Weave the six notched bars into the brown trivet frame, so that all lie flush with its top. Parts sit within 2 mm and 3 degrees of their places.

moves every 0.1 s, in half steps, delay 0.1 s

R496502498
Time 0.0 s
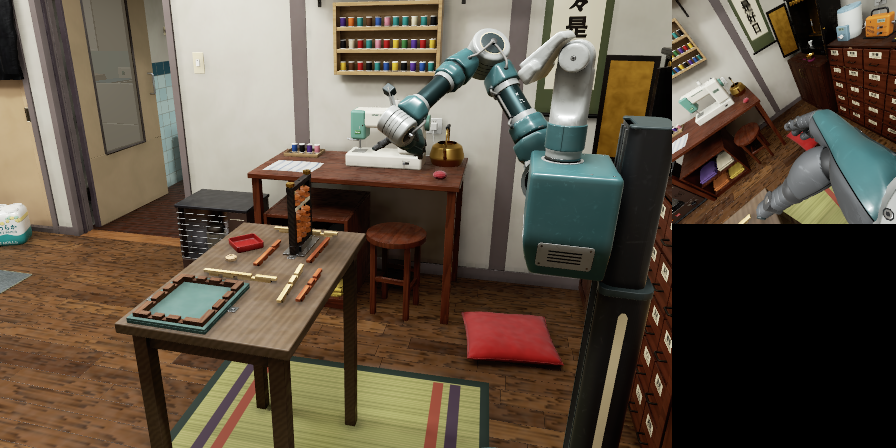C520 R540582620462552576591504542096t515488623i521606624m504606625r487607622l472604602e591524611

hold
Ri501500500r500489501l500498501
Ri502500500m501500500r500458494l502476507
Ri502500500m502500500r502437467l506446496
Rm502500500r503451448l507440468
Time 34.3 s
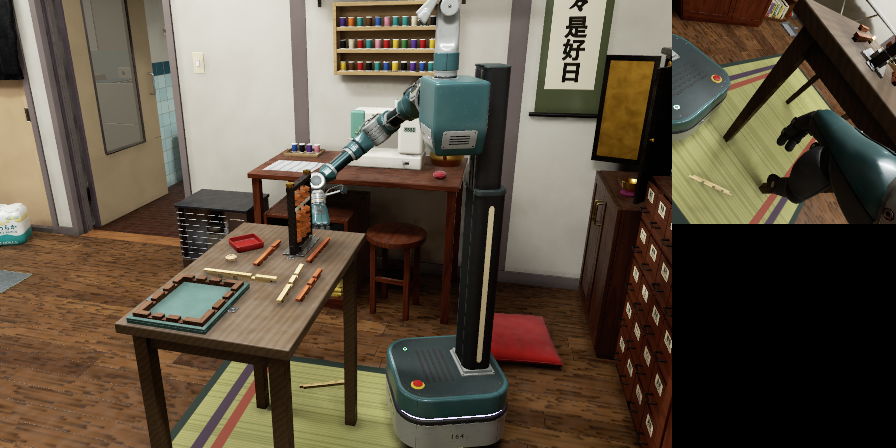C520 R488699729500600500512500401040t515519624i523574625m507574625r491540566l479539559e542607782

R503542499e501540503
R503546499e502542501
R501542498e501540503
R501542498e501542503
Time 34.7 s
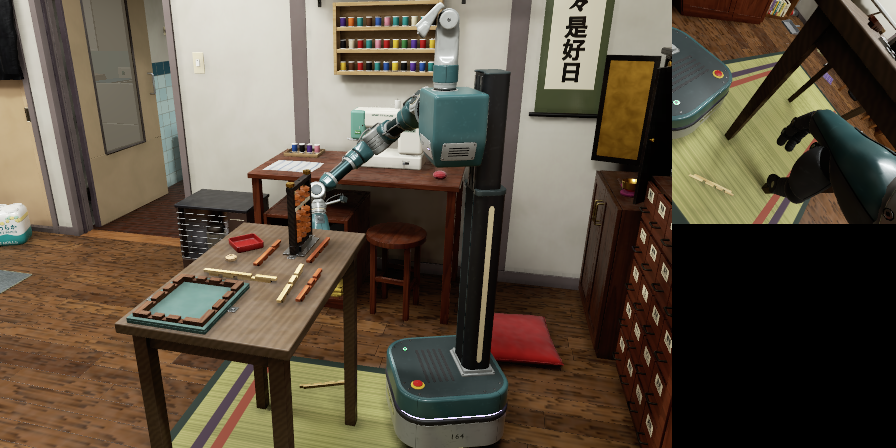C520 R488708729500600500512500401040t515519624i523574625m507574625r491540566l479539559e542615782

R501544498e501544503
R503548499e500546500
R501548498e500544500
R501546498e500544500
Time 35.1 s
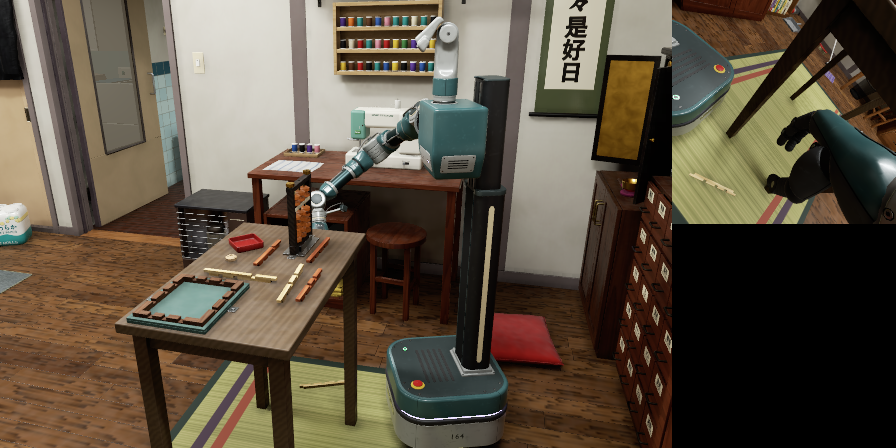C520 R488717729500600500512500401040t515519624i523574625m507574625r491540566l479539559e542625782

R501546498e500544500
R503544499e502542501
R503542499e502540501
R501540498e500540500
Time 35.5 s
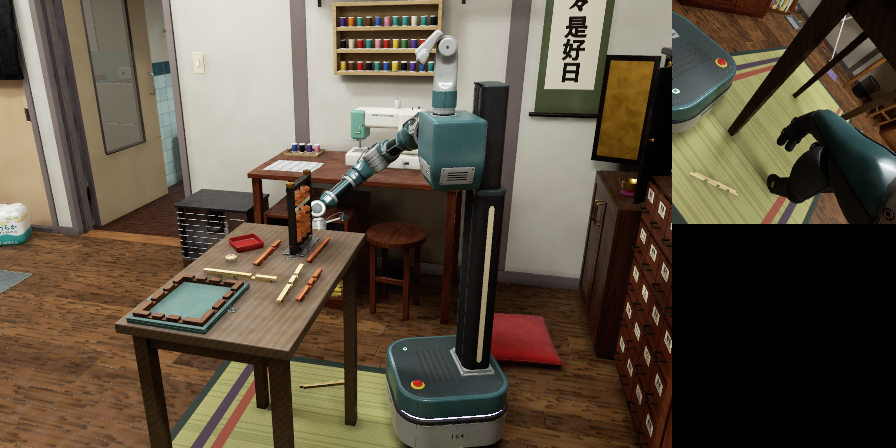C520 R488726729500600500512500401040t515519624i523574625m507574625r491540566l479539559e542634782

R501540498e499538502
R501542498e499540502
R500542500e501542503
R500546500e502544501
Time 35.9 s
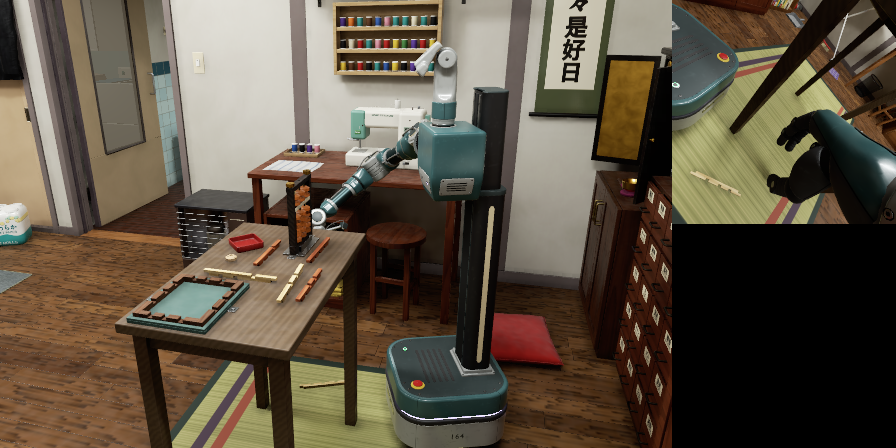C520 R488734729500600500512500401040t515519624i523574625m507574625r491540566l479539559e542642783

R503544499e502542501
R503540499e501538503
R501532498e502534505
R501524498e502528505
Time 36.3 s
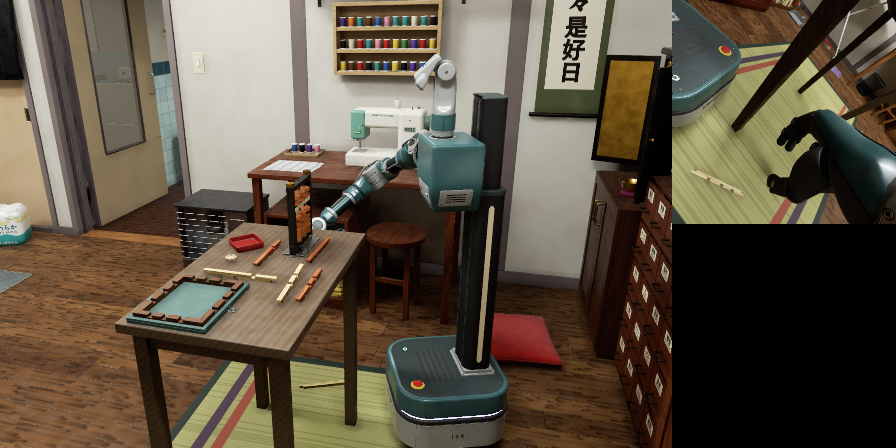C520 R488743729500600500512500401040t515519624i523574625m507574625r491540566l479539559e542651783

R500514500e501516503
hold
hold
hold
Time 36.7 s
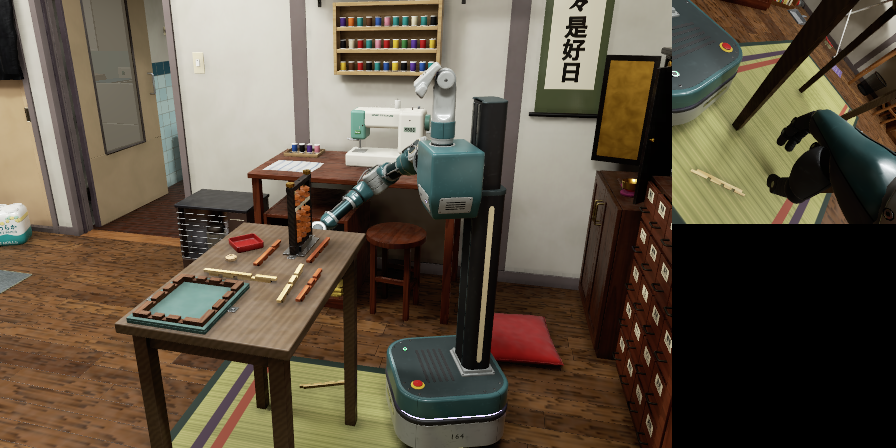C520 R488745729500600500512500401040t515519624i523574625m507574625r491540566l479539559e542653783

hold
R501504498
R501508498e499506502
R501516498e501514503
R503524499e501522503
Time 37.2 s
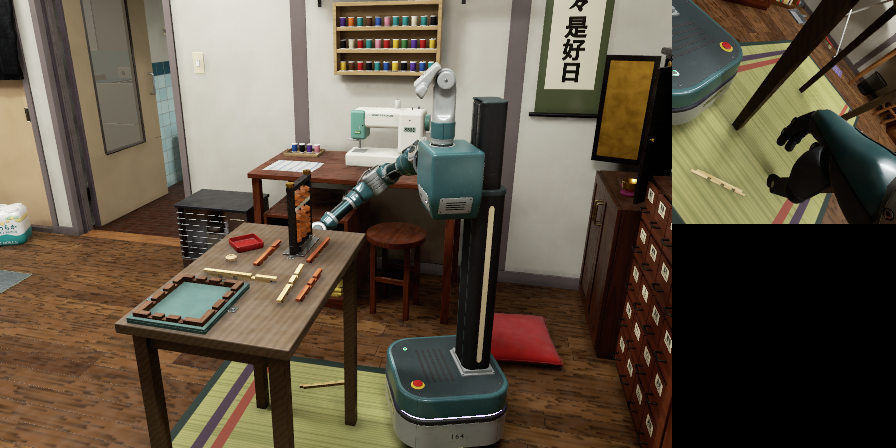C520 R488747729500600500512500401040t515519624i523574625m507574625r491540566l479539559e542654783

R503530499e502528501
R503538499e502536501
R500544500e500542500
R500550500e499548497
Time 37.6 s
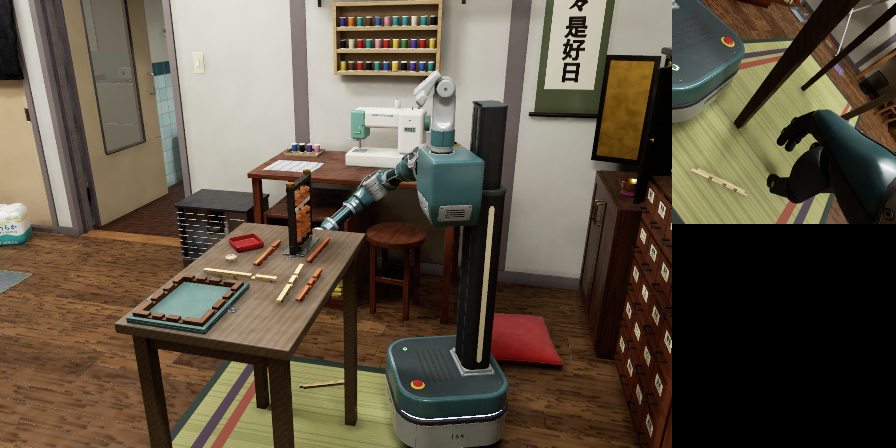C520 R488754729500600500512500401040t515519624i523574625m507574625r491540566l479539559e542662783

R500554500e500548496
R501550498e499544497
R501546498e498542499
R501540498e499540502
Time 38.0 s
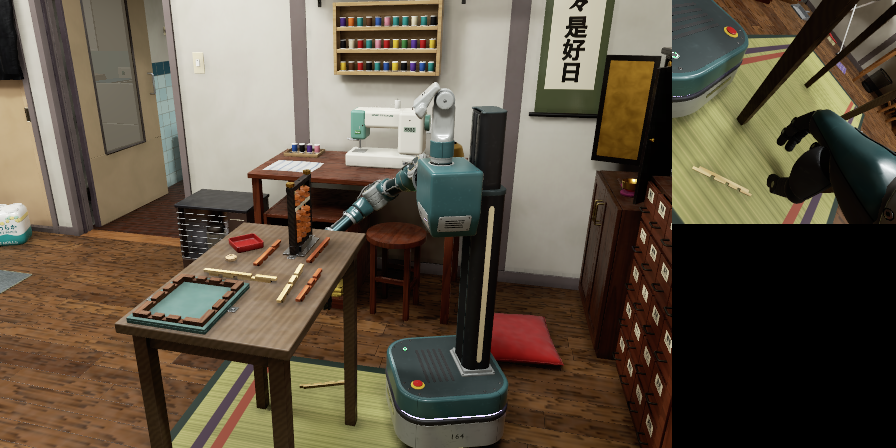C520 R488764729500600500512500401040t515519624i523574625m507574625r491540566l479539559e542671782

R501542498e501540503
R501546498e500544500
R501546498e500544500
R500544500e500544500
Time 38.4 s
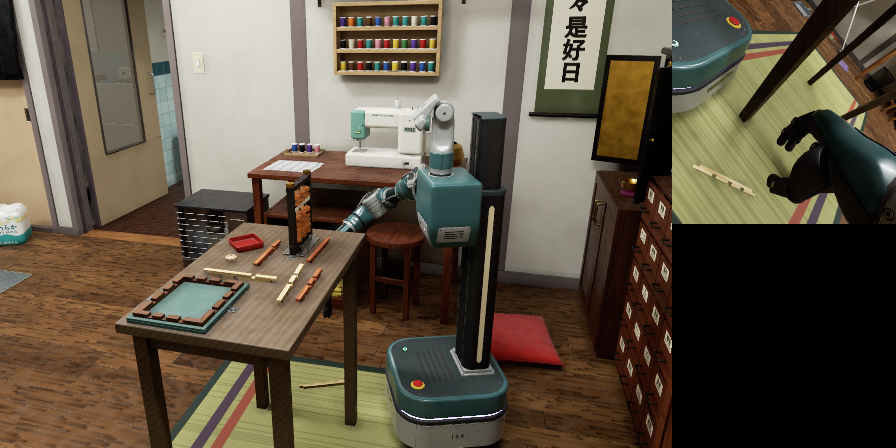C520 R488773729500600500512500401040t515519624i523574625m507574625r491540566l479539559e542680782

R500542500e501542503
R500546500e502544501
R501544498e502542501
R501542498e500540500
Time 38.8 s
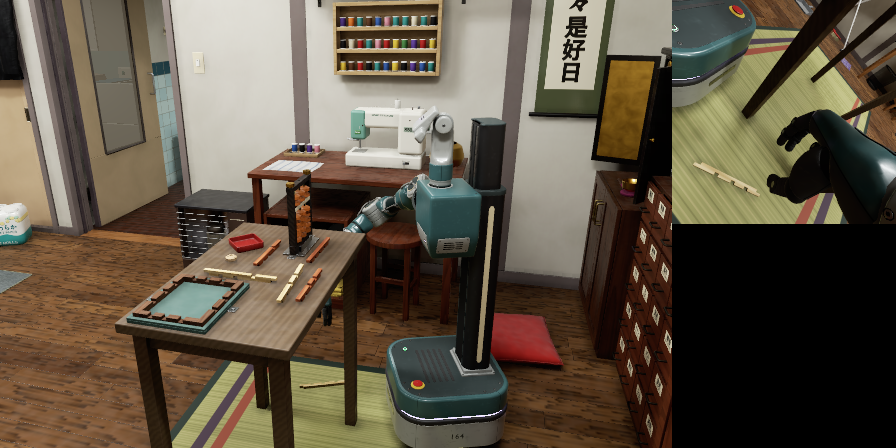C520 R488782729500600500512500401040t515519624i523574625m507574625r491540566l479539559e542689782

R503542499e499538502
R502542501e501540503
R500546500e502544501
R500544500e500544500
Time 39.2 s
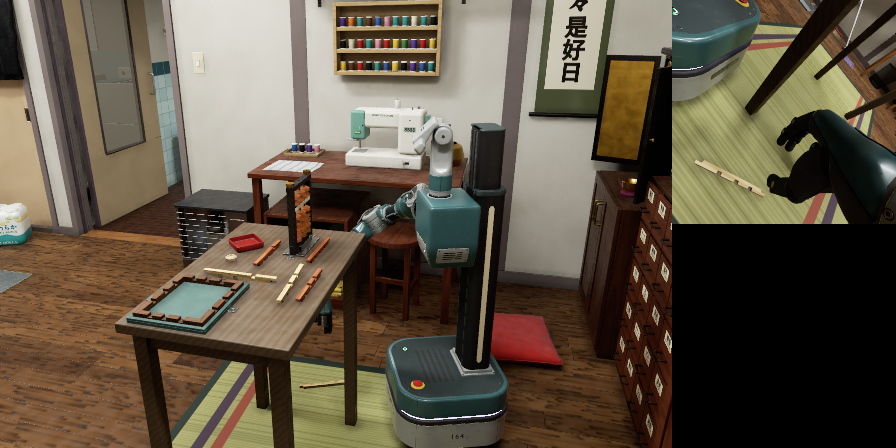C520 R488791729500600500512500401040t515519624i523574625m507574625r491540566l479539559e542698783

R501544498e500542500
R501540498e501540503
R501544498e499542502
R500546500e500544500
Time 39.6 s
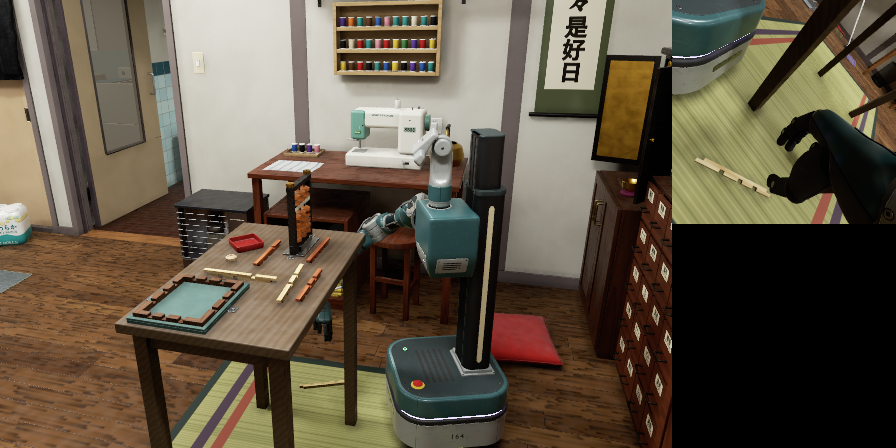C520 R488800729500600500512500401040t515519624i523574625m507574625r491540566l479539559e542707783

R500544500e500542500
R500542500e502542501
R500542500e501542503
R500546500e502544501
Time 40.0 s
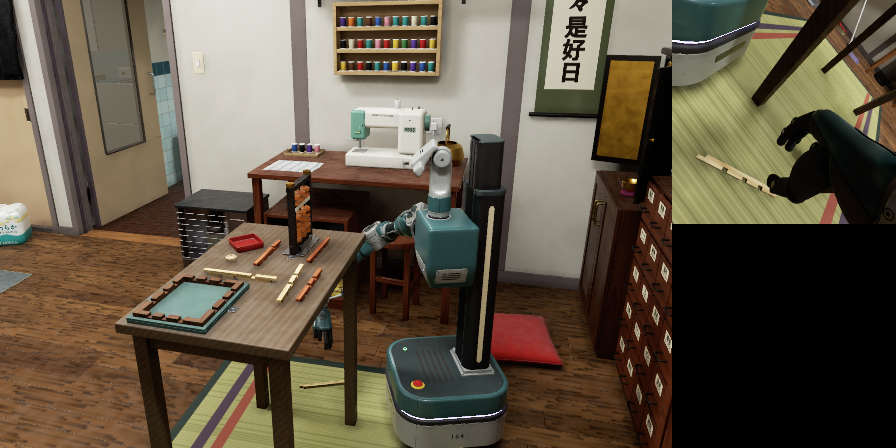C520 R488809729500600500512500401040t515519624i523574625m507574625r491540566l479539559e542716783

R501546498e500542500
R501544498e500542500
R500542500e501540503
R500546500e502544501
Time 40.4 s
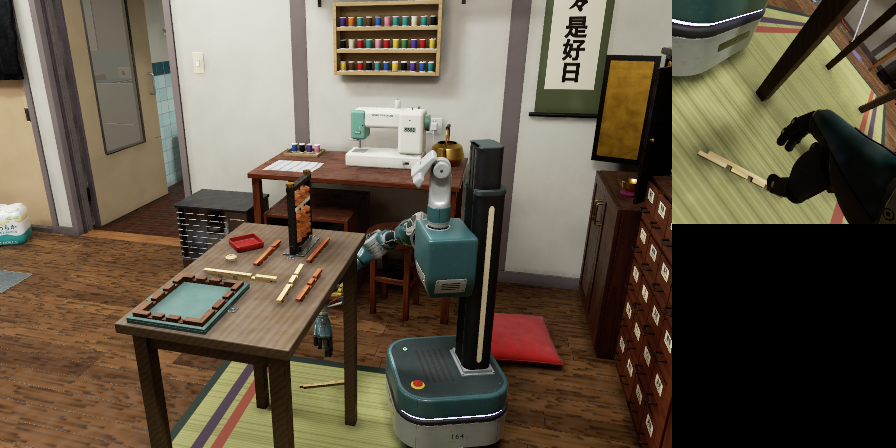C520 R488818729500600500512500401040t515519624i523574625m507574625r491540566l479539559e542725782

R500546500e500544500
R501544498e500542500
R500538500e501538503
R502534501e502534505
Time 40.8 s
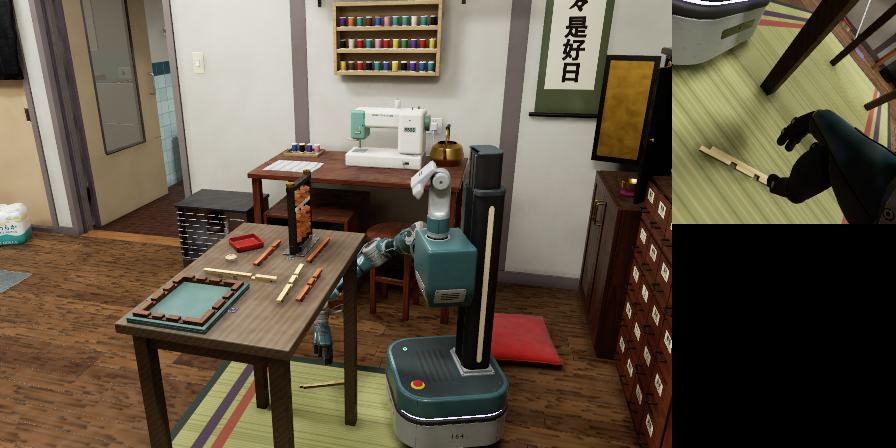C520 R488827729500600500512500401040t515519624i523574625m507574625r491540566l479539559e542734783

R500526500e502528505
R500518500e500518504
hold
hold
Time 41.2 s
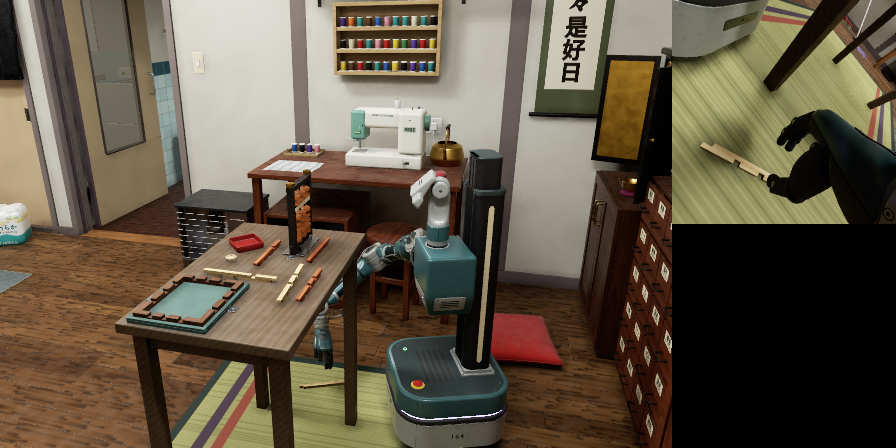C520 R488830729500600500512500401040t515519624i523574625m507574625r491540566l479539559e542738783

hold
hold
R501512503
R501522507497498501500
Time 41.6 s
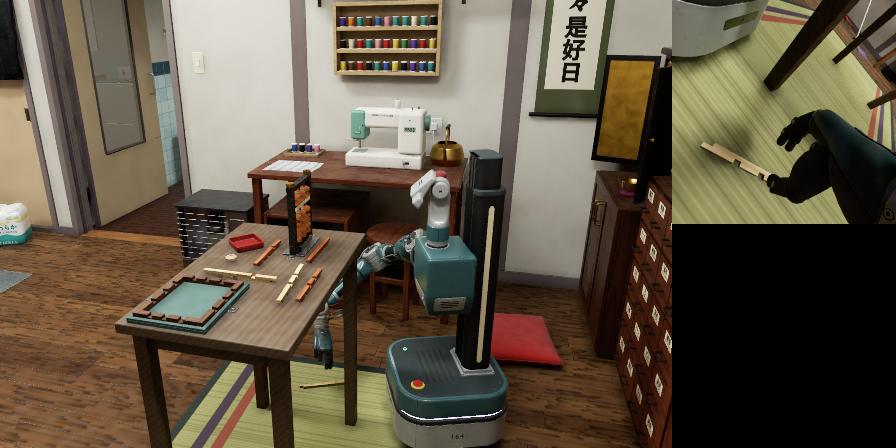C520 R488831729500600500512500401040t515519624i523574625m507574625r491540566l479539559e542738783

R502540514497496501500
R502552519
R503556520500498500500
R503550517499498502500
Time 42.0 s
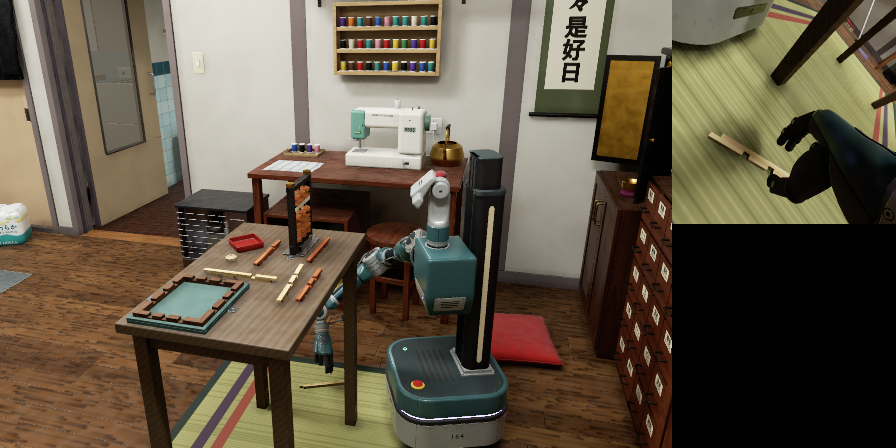C520 R489840733500600499514499401040t515519624i523574625m507574625r491540566l479539559e542743779

R501540512499498502500
R502532505
R500522500
R498514499
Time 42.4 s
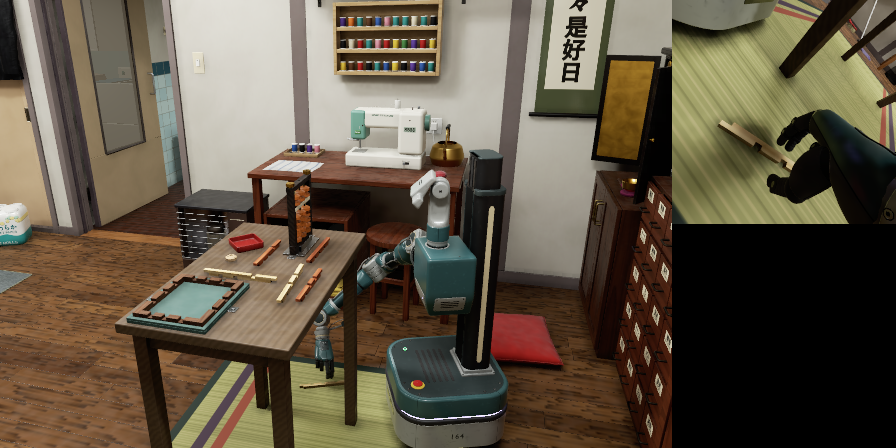C520 R489847734500600498515498401040t515519624i523574625m507574625r491540566l479539559e541748776

hold
R500502500
hold
hold
hold
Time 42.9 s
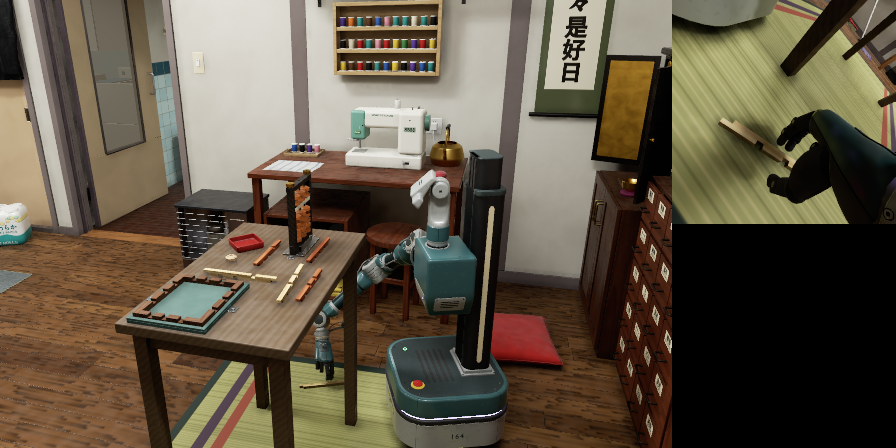C520 R489848734500600498515498401040t515519624i523574625m507574625r491540566l479539559e541748775

hold
hold
R499502502
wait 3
R498510499
R499518497
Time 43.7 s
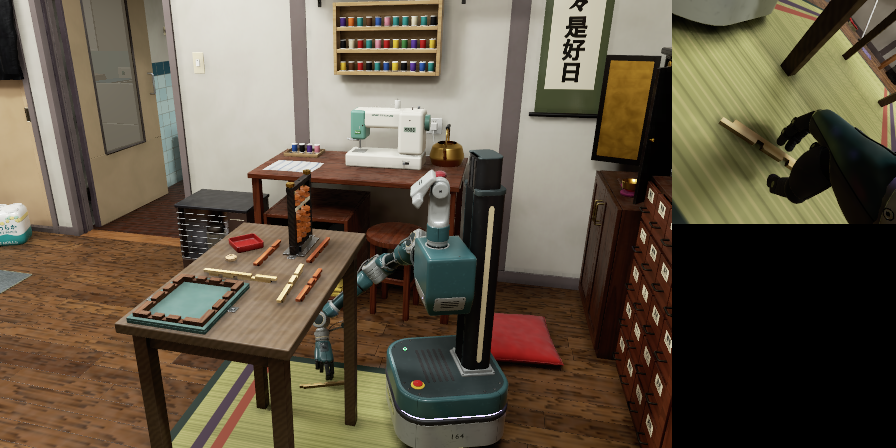C520 R488848734500600498515498401040t515519624i523574625m507574625r491540566l479539559e541749775

R501522498
R500518500
R500514500
R500510500
